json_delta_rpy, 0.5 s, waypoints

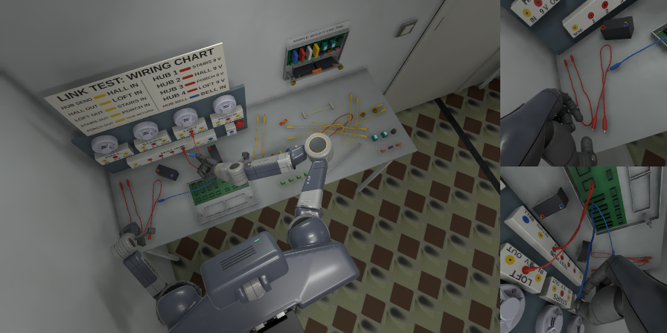R 577 -20 291, 91 42 -1, -12 23 -97, 0, tips 15 37 124, 16 54 126, 7 45 63, -10 42 57, -22 41 52. L 425 341 139, -18 -2 -98, -98 -5 18, 14, tips 17 -26 107, 17 -67 108, 6 -43 74, -10 -40 66, -21 -39 59. Base. Camera 25 -14 1474, 33 -14 -93, -46 -89 -3

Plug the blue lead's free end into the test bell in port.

{"right": {"position": {"x": 1.3, "y": 1.1, "z": 0.4}, "thumb": {"thumb_x": 1.4, "thumb_y": 9.1, "thumb_z": -2.8}, "index": {"index_x": 1.4, "index_y": -9.4, "index_z": -3.1}, "middle": {"middle_x": 0.0, "middle_y": 0.0, "middle_z": -0.1}, "ring": {"ring_x": -0.1, "ring_y": 0.2, "ring_z": -0.3}, "little": {"little_x": 0.6, "little_y": -0.8, "little_z": 0.7}}, "left": {"position": {"x": -0.1, "y": -0.1, "z": 0.1}, "grip": 0.15, "thumb": {"thumb_x": 0.0, "thumb_y": -0.1, "thumb_z": 0.0}, "index": {"index_x": 0.5, "index_y": -0.5, "index_z": -0.1}, "middle": {"middle_x": -0.1, "middle_y": 0.0, "middle_z": 0.1}, "ring": {"ring_x": 0.0, "ring_y": 0.0, "ring_z": 0.1}, "little": {"little_x": 0.3, "little_y": 0.0, "little_z": 0.0}}, "base": {"forward": 0.0, "left": 0.1, "turn_left": 0.0}}
